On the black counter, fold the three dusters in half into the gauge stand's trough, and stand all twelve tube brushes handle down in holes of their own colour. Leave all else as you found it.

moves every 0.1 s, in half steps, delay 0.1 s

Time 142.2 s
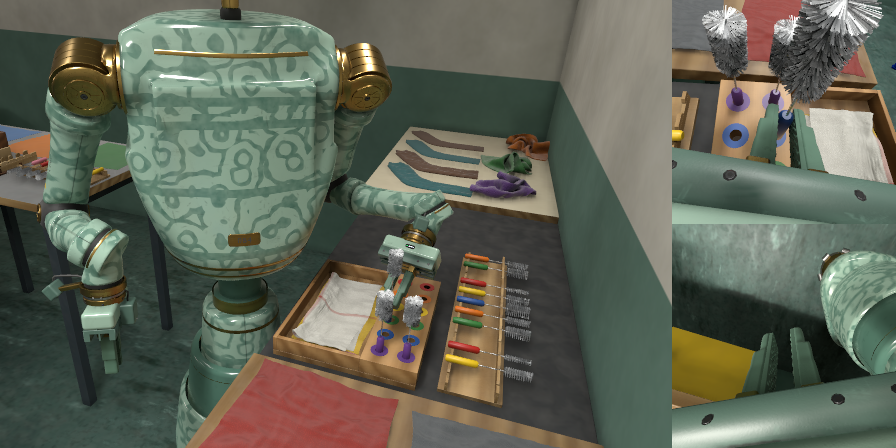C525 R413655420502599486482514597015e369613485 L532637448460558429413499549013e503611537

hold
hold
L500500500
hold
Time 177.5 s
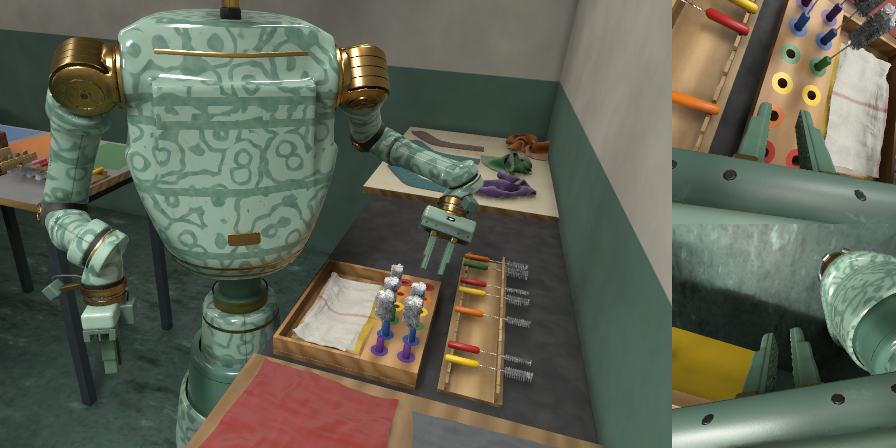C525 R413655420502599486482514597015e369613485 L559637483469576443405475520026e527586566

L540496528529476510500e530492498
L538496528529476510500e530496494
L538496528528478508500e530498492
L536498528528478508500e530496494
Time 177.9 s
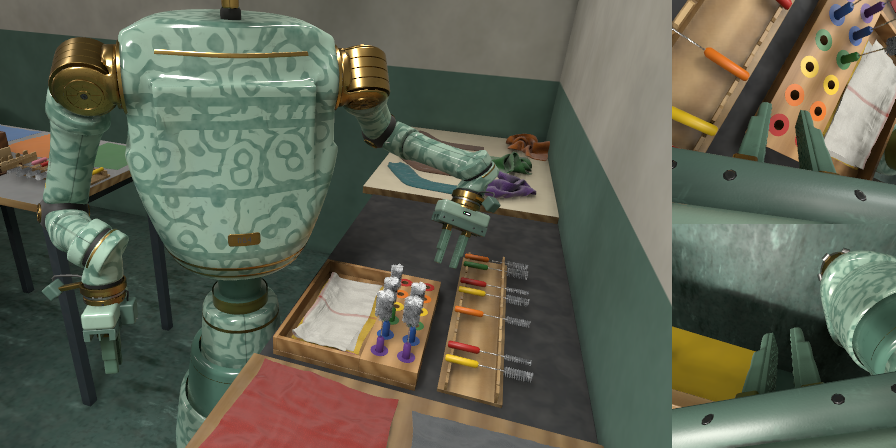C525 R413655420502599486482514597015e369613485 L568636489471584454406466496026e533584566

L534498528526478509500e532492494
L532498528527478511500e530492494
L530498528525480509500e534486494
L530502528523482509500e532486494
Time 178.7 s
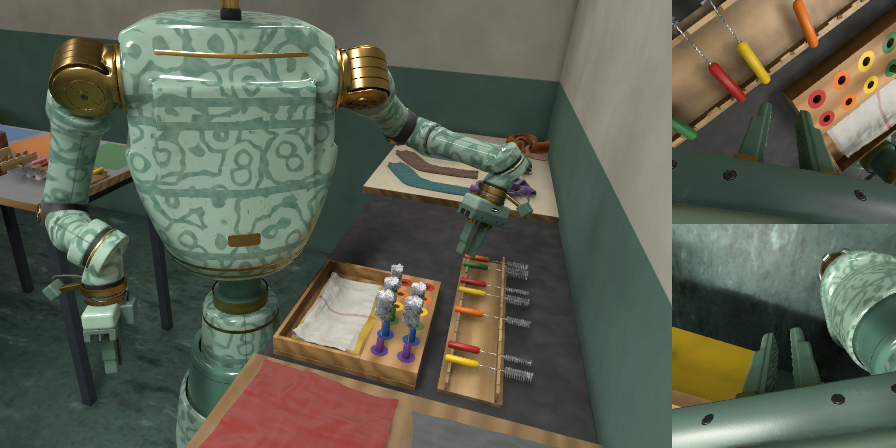C525 R413655420502599486482514597015e369613485 L581636502468592479419462455026e546580563

L530508534525480509500e532486490
L530508534526480509500e529490488
L530508534526480509500e533486486
L528510535526480509500e533482488
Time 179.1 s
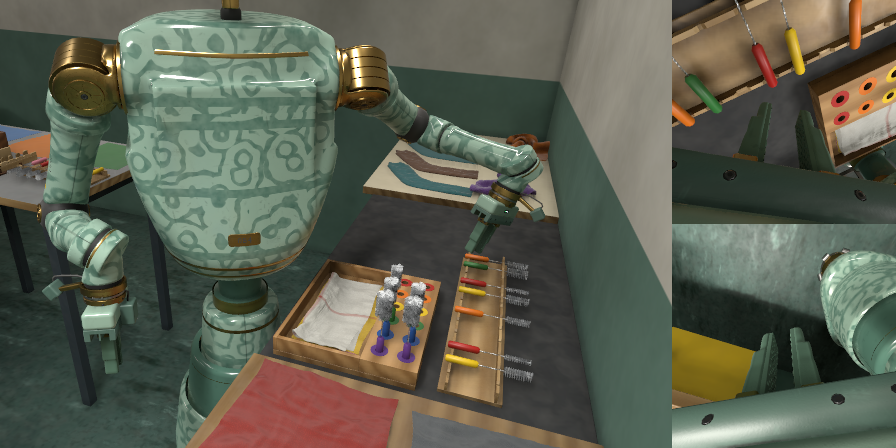C525 R413655420502599486482514597015e369613485 L587638508465593489428465439026e553578561

L526512533525480509500e531488484
L526512531525480509500e527496481
L524512531524480507500e527494481
L522512529522482507500
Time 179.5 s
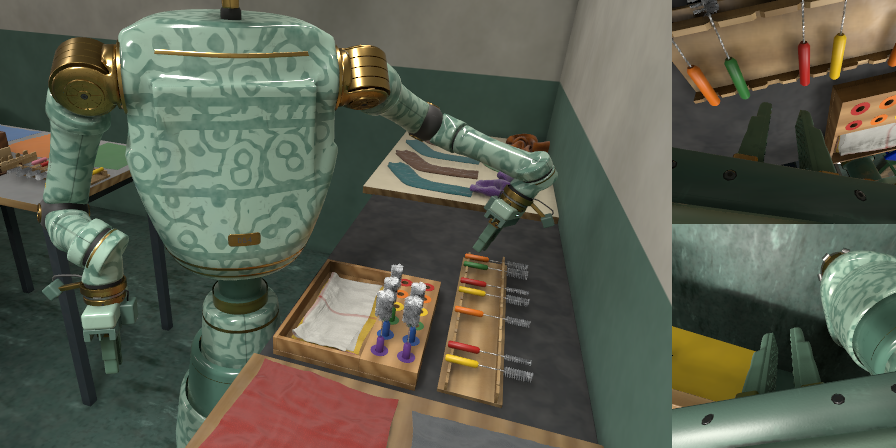C525 R413655420502599486482514597015e369613485 L593640516459591500441473424026e560576558

L519514525522484507500
L517514523520484507500
L515514519518484507500
L511516515518486505500
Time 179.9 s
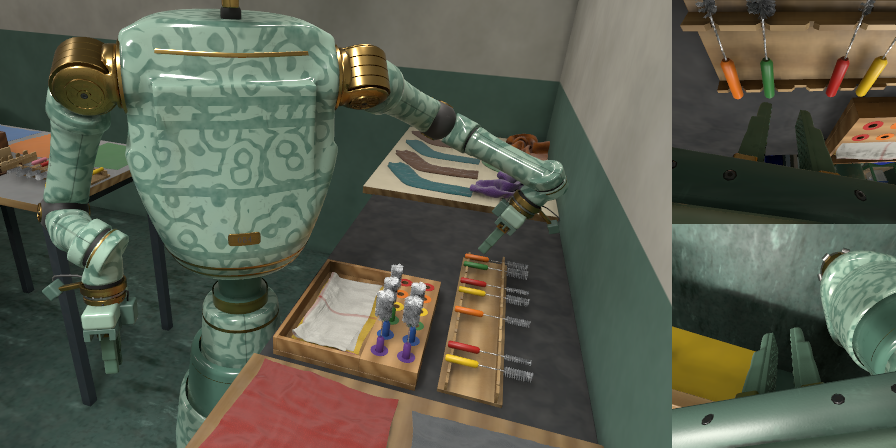C525 R413655420502599486482514597015e369613485 L598644522452587510455485412026e566573553

L509516512516488505500
L504516508514488505500
L502520504512490503500
L500524502510492503500
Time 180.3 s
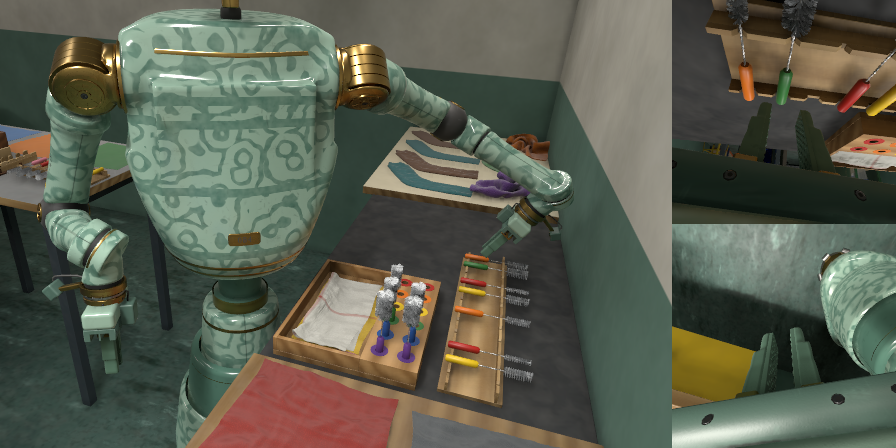C525 R413655420502599486482514597015e369613485 L599647525446583516464494407026e571572548

L500526502508494502500
L500526500504496500500
L498526500
L498524500500500500500
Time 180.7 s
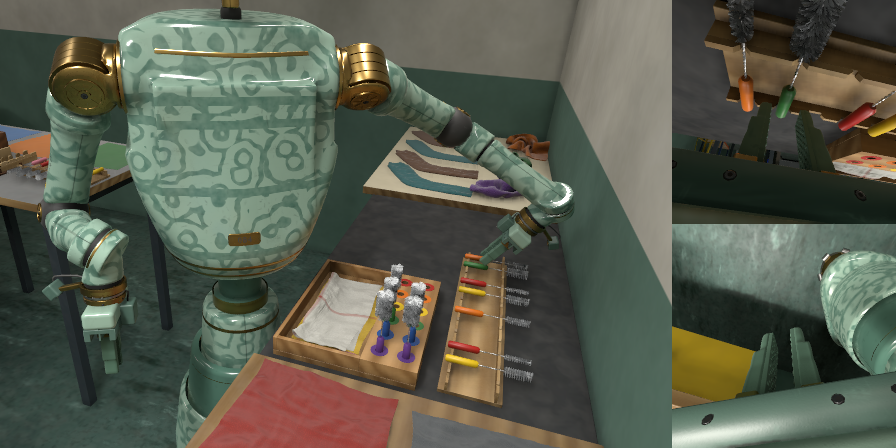C525 R413655420502599486482514597015e369613485 L599653525444581518469500405026e573575544

L500522502
L500520500
L500514500
L500508500
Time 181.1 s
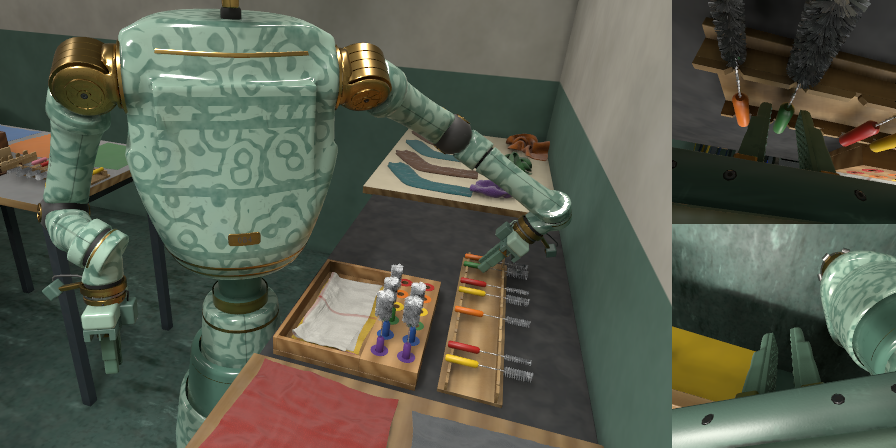C525 R413655420502599486482514597015e369613485 L599658525443581518469500405026e572578542

L500504500
hold
hold
L500500502500500500495
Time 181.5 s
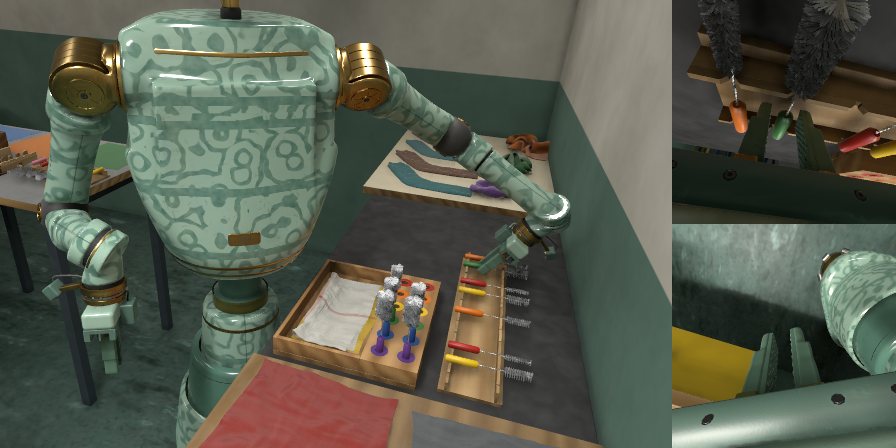C525 R413655420502599486482514597015e369613485 L599659525444581518469499405026e572579541

hold
L500498500500500500495
hold
L500500500500500500495
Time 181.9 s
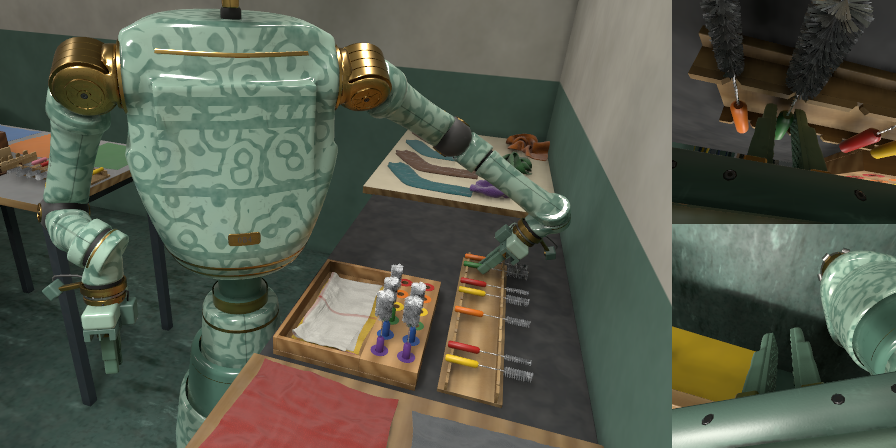C525 R413655420502599486482514597015e369613485 L599659525444581518469499405016e572579541

hold
L500500500500500500496
hold
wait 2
L498492500
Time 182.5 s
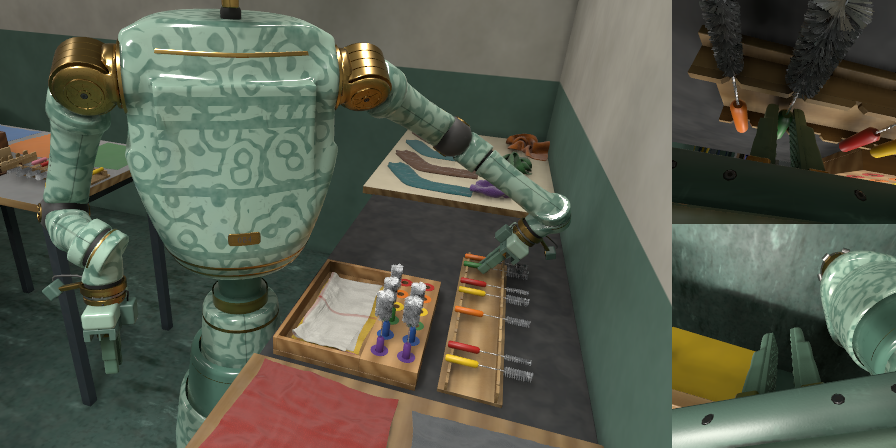C525 R413655420502599486482514597015e369613485 L599659525444581518469499405013e572579541

L498484500
L500474500
L500468500
L500468500
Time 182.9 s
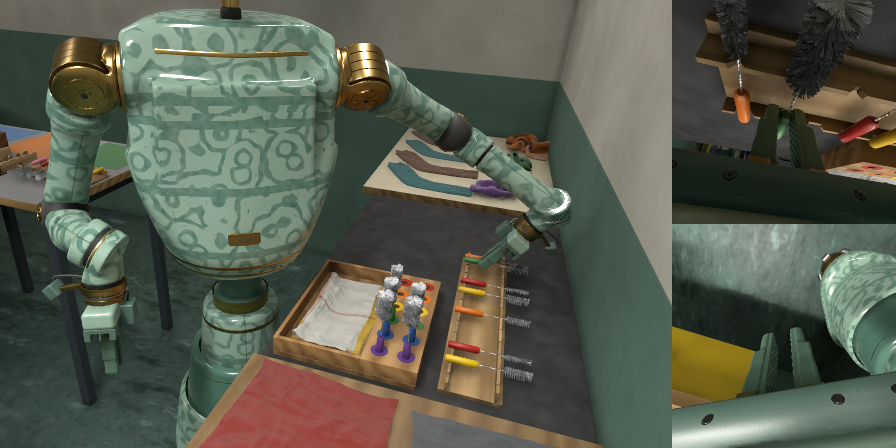C525 R413655420502599486482514597015e369613485 L599656525444581518469499405013e573577543

L498472498
L498474494498502500500
L496476492496504498500
L493478488492506496500
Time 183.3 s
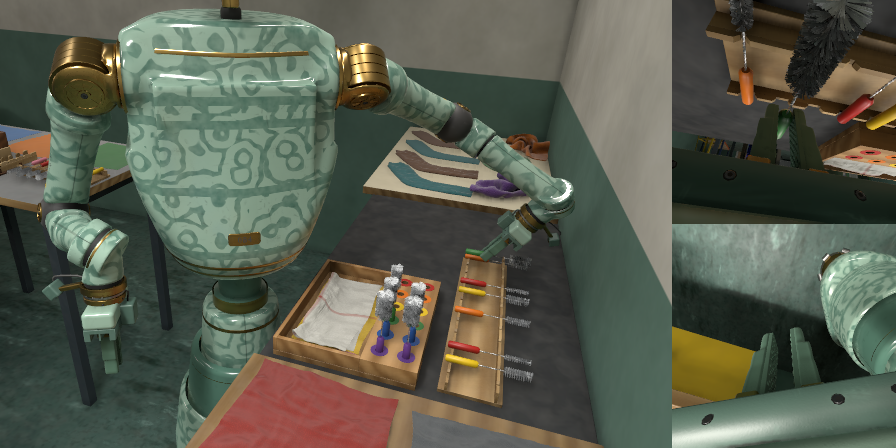C525 R413655420502599486482514597015e369613485 L599650525444581518468499405013e573572546

L489480487488508497500
L487482483486512497500
L487482477484514495500
L485482473480516493500
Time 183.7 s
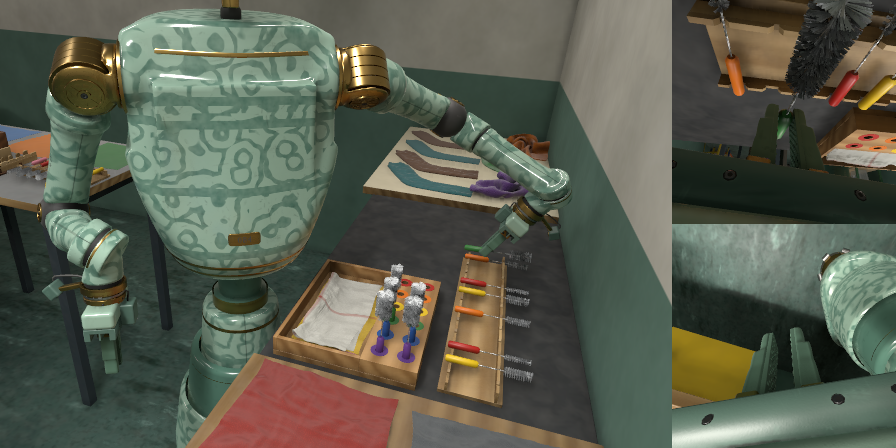C525 R413655420502599486482514597015e369613485 L597645521448585514461492408013e570570550

L482482471478518493500
L480482467477518491500
L480484465475520491500
L478484463474522491500
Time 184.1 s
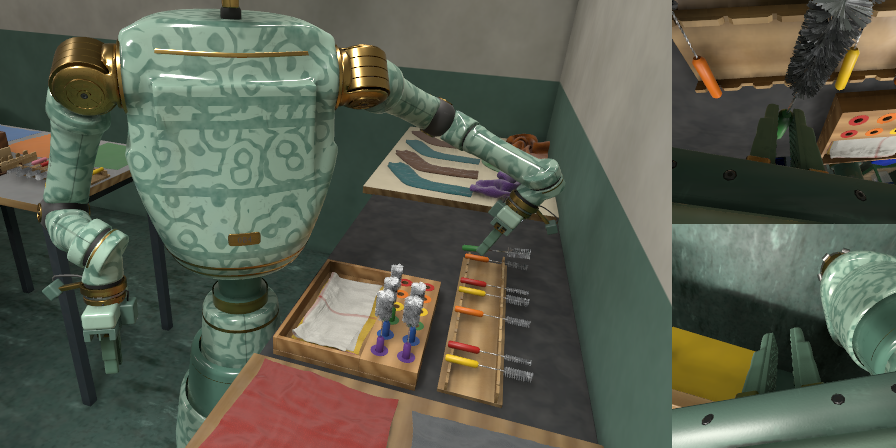C525 R413655420502599486482514597015e369613485 L593641514456590506448481417013e565572555

L476484461472522492500e465530514
L476486459471522490500e462534510
L474488457471524490500e464534506
L474488457471524490500e464532504
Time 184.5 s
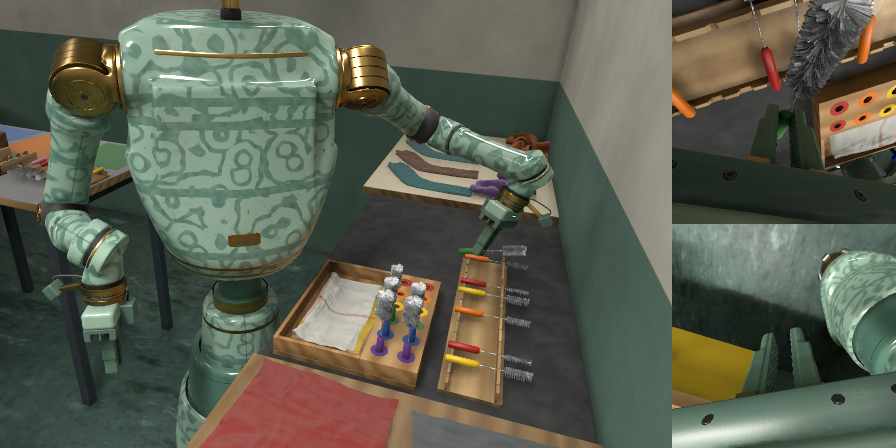C525 R413655420502599486482514597015e369613485 L589638507462592496435470430013e557577558

L474490457472524492500e464536500
L474490459472522492500
L474492459471522490500
L474492459471522490500
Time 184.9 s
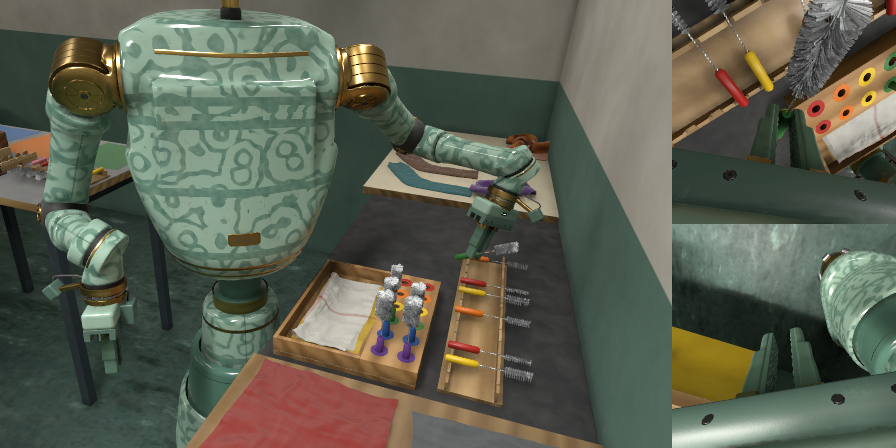C525 R413655420502599486482514597015e369613485 L583636497468593481421463452013e550585558

L474494461474522491500
L474496463475520491500
L474496465475520491500e463538484
L474496465475520491500e463538480
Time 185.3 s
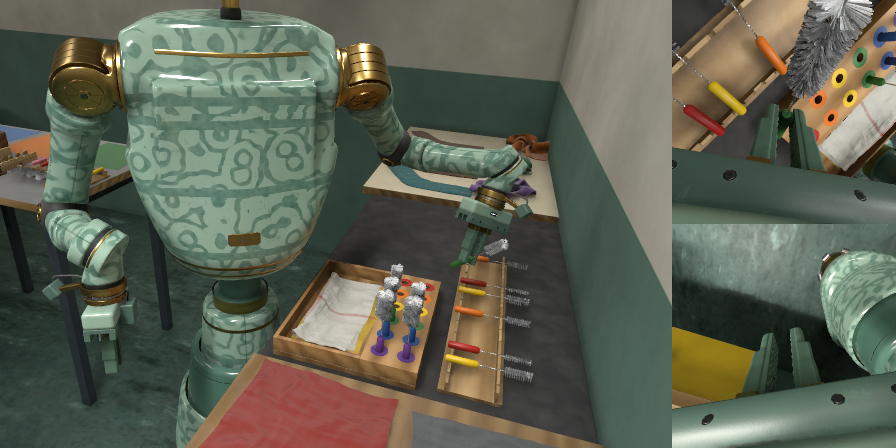C525 R413655420502599486482514597015e369613485 L577635489471590468412462473013e542592556

L472498465477518491500e463536480
L470500466477520491500e463534478
L468498464475520491500
L468498462474520491500
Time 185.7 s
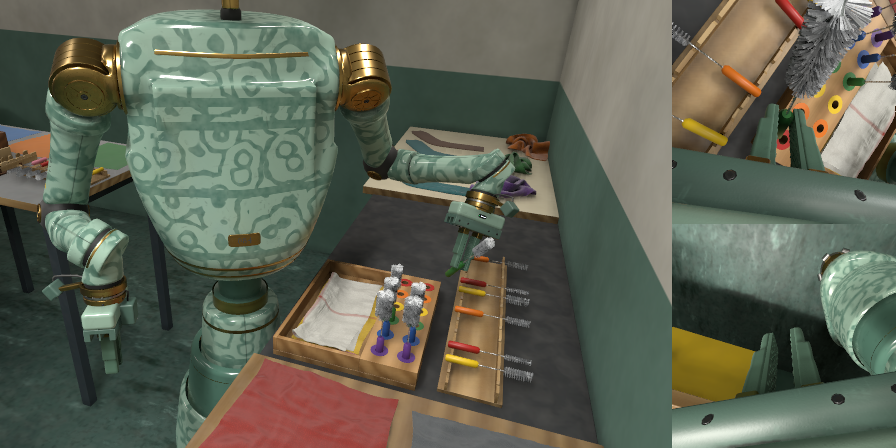C525 R413655420502599486482514597015e369613485 L571634481472586457406466493013e534600552

L468498462474522491500
L466498462474522491500
L464498462474520491500e458528466
L464498464475520491500e456528464
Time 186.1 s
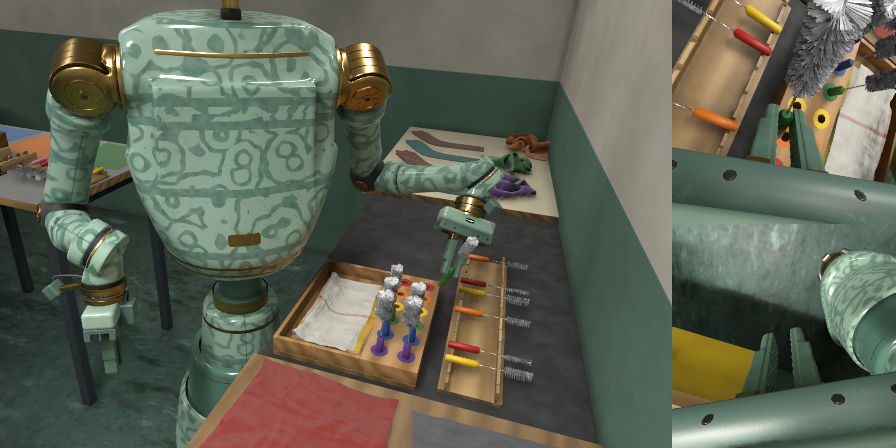C525 R413655420502599486482514597015e369613485 L564634473470578445405473514013e526606547

L466498466475520491500
L466498466477520491500
L468498468477518491500
L470500472480516493500
